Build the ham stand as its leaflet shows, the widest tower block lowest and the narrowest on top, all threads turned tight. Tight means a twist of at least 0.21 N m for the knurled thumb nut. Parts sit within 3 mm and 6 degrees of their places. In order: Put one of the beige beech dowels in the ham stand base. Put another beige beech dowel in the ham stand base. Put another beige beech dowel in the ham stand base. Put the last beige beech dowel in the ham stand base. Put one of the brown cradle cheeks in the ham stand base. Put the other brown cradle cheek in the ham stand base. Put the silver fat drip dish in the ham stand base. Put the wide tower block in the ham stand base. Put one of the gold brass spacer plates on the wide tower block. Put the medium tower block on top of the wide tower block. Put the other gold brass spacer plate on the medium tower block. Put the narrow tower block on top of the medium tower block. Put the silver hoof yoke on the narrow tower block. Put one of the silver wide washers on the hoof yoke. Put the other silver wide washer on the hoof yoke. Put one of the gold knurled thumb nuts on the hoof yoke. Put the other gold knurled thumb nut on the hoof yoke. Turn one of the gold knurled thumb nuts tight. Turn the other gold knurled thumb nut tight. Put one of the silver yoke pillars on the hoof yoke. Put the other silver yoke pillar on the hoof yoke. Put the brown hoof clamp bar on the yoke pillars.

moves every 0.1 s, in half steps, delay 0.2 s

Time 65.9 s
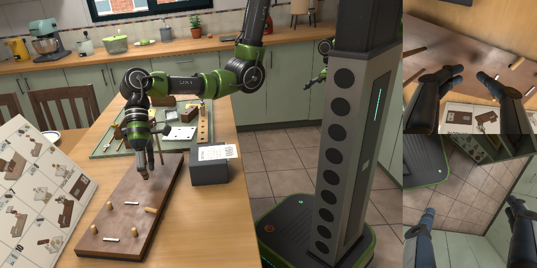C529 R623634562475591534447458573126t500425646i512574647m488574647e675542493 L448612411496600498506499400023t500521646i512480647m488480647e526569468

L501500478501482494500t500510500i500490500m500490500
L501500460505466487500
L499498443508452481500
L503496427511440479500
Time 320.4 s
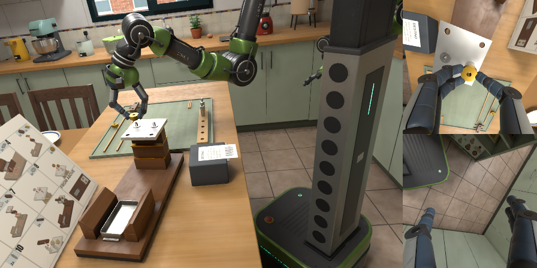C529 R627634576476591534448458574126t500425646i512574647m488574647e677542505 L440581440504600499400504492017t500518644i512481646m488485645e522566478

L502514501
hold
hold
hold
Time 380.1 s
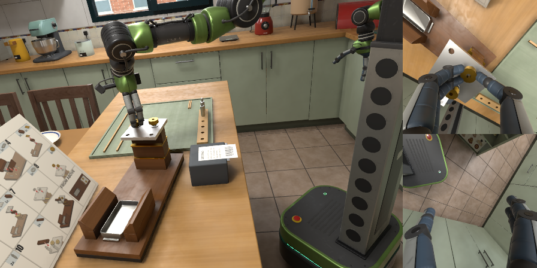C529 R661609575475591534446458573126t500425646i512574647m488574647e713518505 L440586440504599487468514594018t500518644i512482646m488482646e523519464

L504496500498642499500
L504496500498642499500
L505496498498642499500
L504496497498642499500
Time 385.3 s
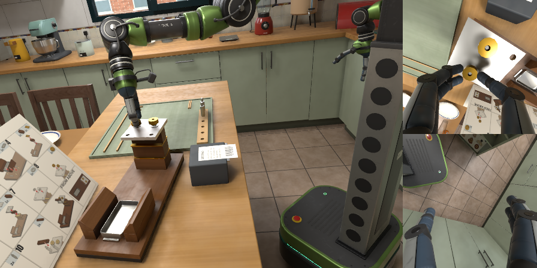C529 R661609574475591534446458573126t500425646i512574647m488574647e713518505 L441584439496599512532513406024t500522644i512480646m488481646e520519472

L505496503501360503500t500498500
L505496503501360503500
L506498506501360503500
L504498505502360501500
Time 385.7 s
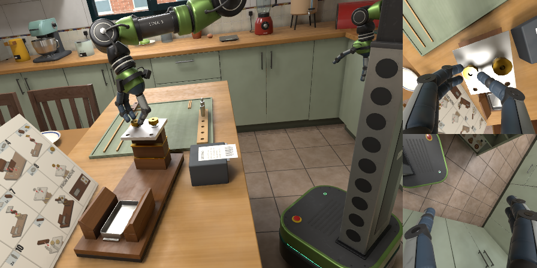C529 R661609574475591534446458573126t500425646i512574647m488574647e713518505 L441584439487599507586515451025t500522644i512480646m488481646e514511469

L504496505502362501500
L503496504501362498500t500498499
L502498505501362498500
L500498504504360497500
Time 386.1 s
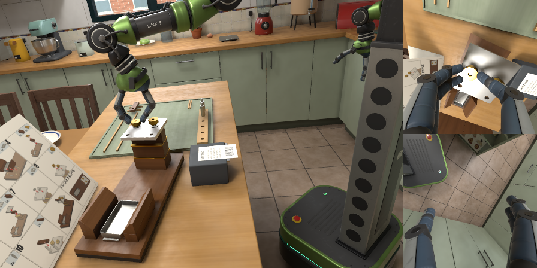C529 R661609574475591534446458573126t500425646i512574647m488574647e713518505 L441584440484599496596517521024t500522645i512480646m488481646e513507466

L501498503504360497500
L501498503505360498500
L499500502504360500500
L499502502506362501500
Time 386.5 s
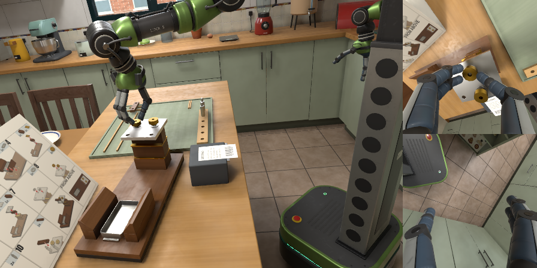C529 R661609574475591534446458573126t500425646i512574647m488574647e713518505 L441584440490599488566516574023t500521644i512480646m488481646e515509464

L500506500506370501500
L502508501506384501500
L502506501504410502500
L502504501502436501500t500499500
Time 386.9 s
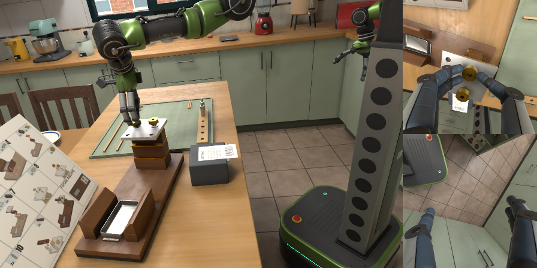C529 R661609574475591534446458573126t500425646i512574647m488574647e713518505 L440584440500599486500514599023t500520644i512480646m488481646e520515463

L502502501499462502500
hold
hold
L502500501500498500500
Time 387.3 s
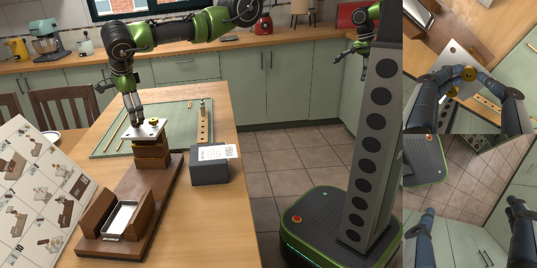C529 R661609574475591534446458573126t500425646i512574647m488574647e713518505 L440585440506599490452512587024t500521644i512480646m488480646e524520464

hold
hold
L502498501m500500501
hold
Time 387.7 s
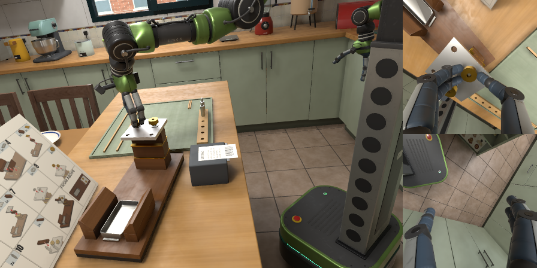C529 R661609574475591534446458573126t500425646i512574647m488574647e713518505 L440585440506599489449512585024t500521644i512480646m488480646e525520465

hold
Lm500501500
L502500501
Lm500501499
hold
Lm500501499
hold
Lt500499500
Lt500500499
Lt500503501i500504500m500499500
Lm500499501
Lt500504502
Lt500497500i500503499m500503500
L503498504500506500500t500487496i500509497m500510497
L503498504500516500500t500478491i500516494m500517494
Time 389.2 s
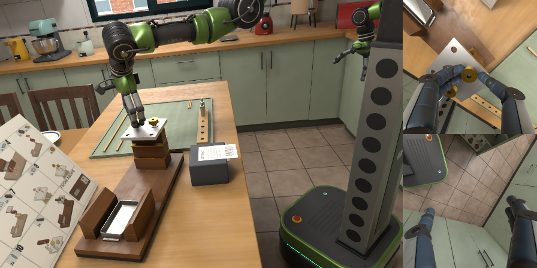C529 R661609574475591534446458573126t500425646i512574647m488574647e713518505 L440586440506599490450512585027t500524645i512482647m488478647e525520465

L503498504500534500500t500482492i500515494
L503498504499558502500t500486495i500514495m500512496
L504498505499578502500t500487496
L505498503497594501500
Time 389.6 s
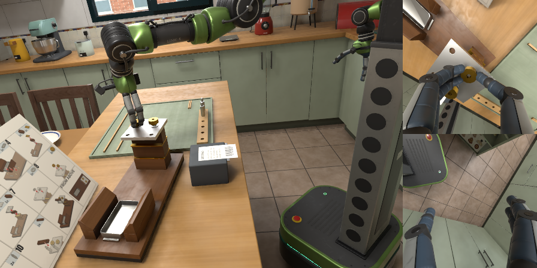C529 R661609574475591534446458573126t500425646i512574647m488574647e713518505 L440586440506599489458512590019t500519644i512483646m488481646e524520464

L505498503498602499500
L505498503496606498500t500486495i500515495m500513496
L505498503498608499500t500487495i500513495
L505498503497608501500t500484494i500515494m500514495
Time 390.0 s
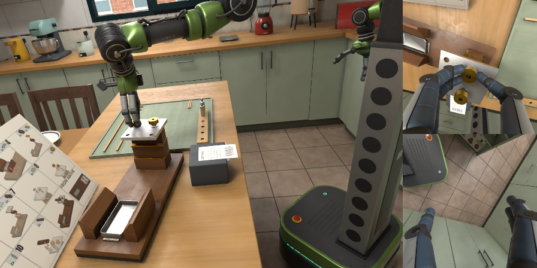C529 R661609574475591534446458573126t500425646i512574647m488574647e713518505 L441586440499599486504514599020t500519644i512483646m488481646e520515463

L506498501497610501500t500482492i500517493m500516494
L504498500497610501500t500480491i500519492m500518493
L504498500497610501500
L504496500498608499500
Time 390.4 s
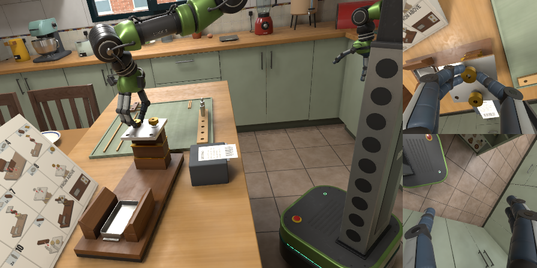C529 R661609574475591534446458573126t500425646i512574647m488574647e713518505 L441586440491599488556516581019t500519644i512483646m488482646e515509463

L503496499498608499500
L503496499498608499500
L503498499498610499500
L501498498498610499500
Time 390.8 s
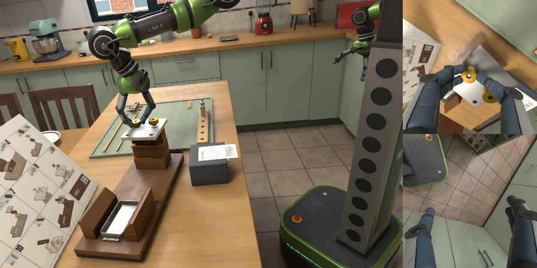C529 R661609574475591534446458573126t500425646i512574647m488574647e713518505 L441586440486599493588516545019t500519644i512483646m488482646e512506464

L501498498499610497500
L499496497499610497500
L499498493496610498500
L498498492498612499500i500510496m500519492
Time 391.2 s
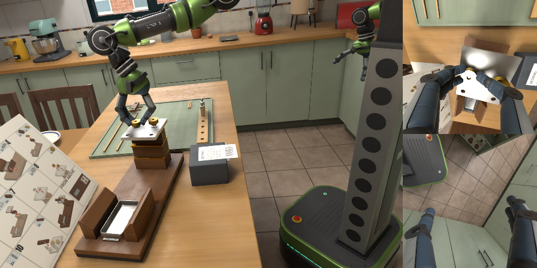C529 R661609574475591534446458573126t500425646i512574647m488574647e713518505 L441586440485599503598515484017t500519644i512487645m488482646e512507467

L498498492497612501500
L495498493496612500500
L494498494496610500500
L495498497496606500500
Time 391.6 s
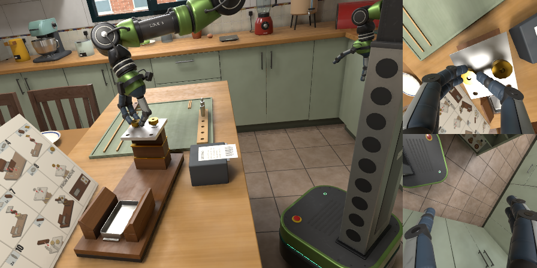C529 R661609575475591534446458573126t500425646i512574647m488574647e713518505 L442586440491599510574514434017t500519644i512488645m488482646e514511470

L498498499497592501500t500480492i500516494m500516494
L500498500497574501500
L502498501497550501500i500519492
hold
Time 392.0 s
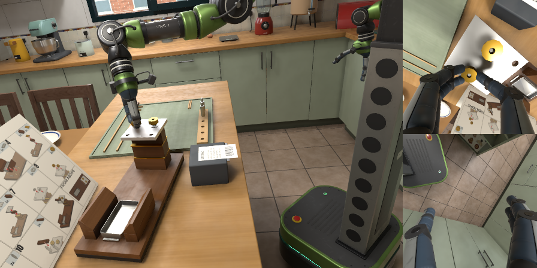C529 R661609574475591534446458573126t500425646i512574647m488574647e713518505 L440586439497599512531513406018t500519644i512483646m488484645e519517472

L504498502499514502500
hold
hold
hold
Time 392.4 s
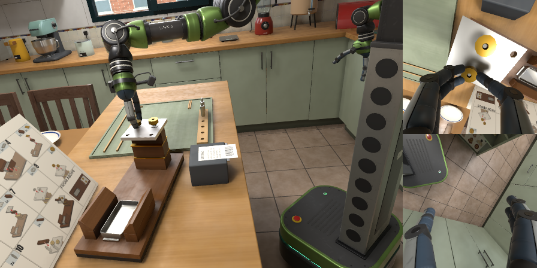C529 R661609574475591534446458573126t500425646i512574647m488574647e713518505 L440586439499599512515512402018t500519644i512484646m488484645e521520473

hold
L504498502500518500500
L502498501500534500500
L501498503500548500500
L501498503500554500500
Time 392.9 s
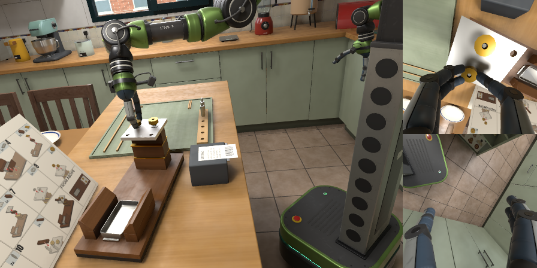C529 R661609574475591534446458573126t500425646i512574647m488574647e713518505 L440586439499599512512512401018t500519644i512483646m488484645e522520473

L502498501499544502500
hold
hold
hold
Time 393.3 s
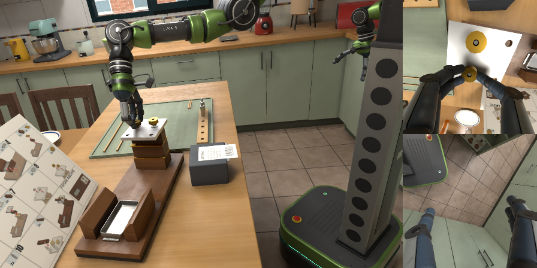C529 R661609574475591534446458573126t500425646i512574647m488574647e713518505 L440586439502599511489512401019t500520644i512483646m488484646e524522474

Li500521491m500512495
hold
Lt500484494i500516494m500508497
Lt500495498i500506498m500503499
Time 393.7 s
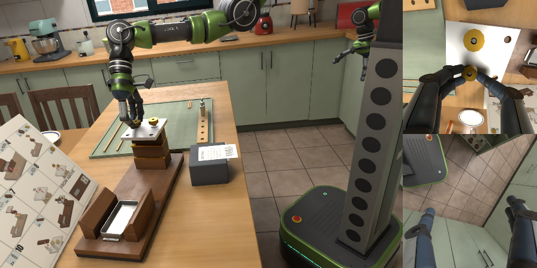C529 R660609574475591534446458573126t500425646i512574647m488574647e712518505 L440586439502599511485511402018t500519644i512482646m488486645e525523474

L506498501t500501500i500499500m500499500
Lt500502500i500498500m500498500
Lt500502500i500498500m500497500
L506498501
L504494500t500501500i500499500
L504478500
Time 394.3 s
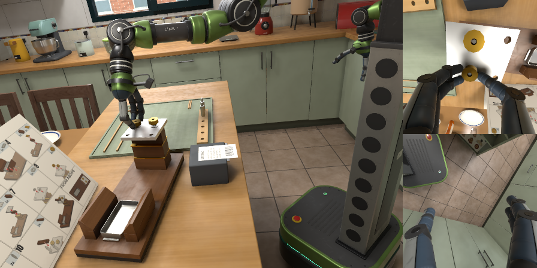C529 R661609574475591534446458573126t500425646i512574647m488574647e712518505 L440586439502599511484511402024t500523644i512480646m488482646e525523474

L502458501502498501500m500501499
L494436503504488502500
L482422509504470505500i500498500m500497500
L466416513505442507500t500500501m500495501
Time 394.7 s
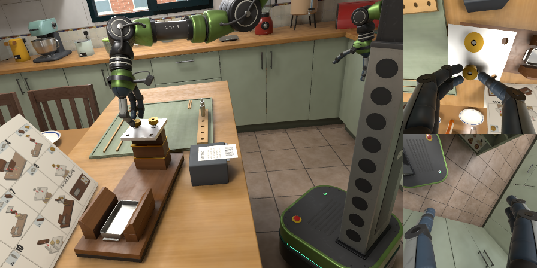C529 R661609574475591534446458573126t500425646i512574647m488574647e713518505 L440582439502599511485512402025t500523644i512479647m488482645e525524474

L452420518508416511500t500501501i500498500
L442428515509394514500m500497501
L439434508510382515500
L443440497511376513500
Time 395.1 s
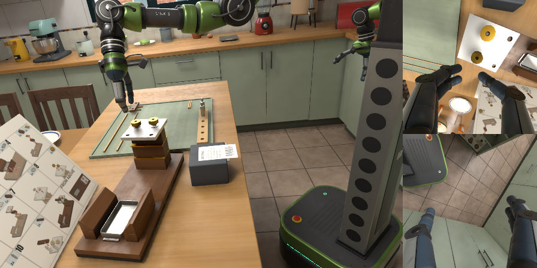C529 R661609574475591534446458573126t500425646i512574647m488574647e713518505 L436572441495599514507514401028t500524645i512477647m488479646e521519473

L449444489511374513500m500499500
L459450478512374511500
L469456472513374509500
L479464466514374508500
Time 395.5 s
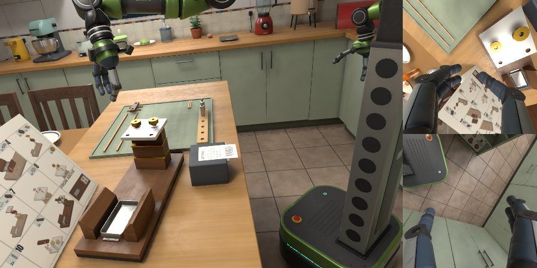C529 R660609574475591534446458573126t500425646i512574647m488574647e713518505 L425562441478597511568523430030t500524645i512477647m488477646e510506471

L490470463515374506500
L500478462516374504500
L510486460516374504500
L520494463515374501500
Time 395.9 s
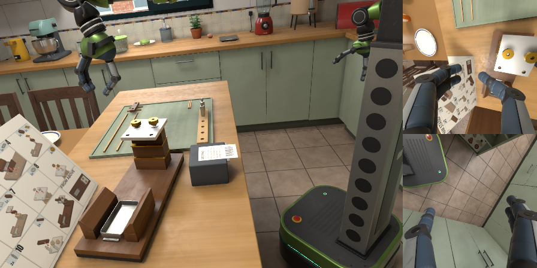C529 R661609574475591534446458573126t500425646i512574647m488574647e712518505 L421557436470595500595530488030t500524645i512477647m488477646e504492465

L528502465516374499500
L536510474517374498500
L543516480517374498500
L549522490516374495500
